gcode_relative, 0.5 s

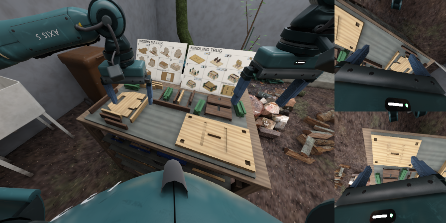R 349 -227 303, 0 0 -100, 0 100 0, 110. L 395 132 255, 0 0 -100, 0 100 0, 110. Base. Head 2 45. Camera 110 3 489, 71 3 -71, 4 -100 0

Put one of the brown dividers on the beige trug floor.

M100 (base) 2.3 -15.9 1.2
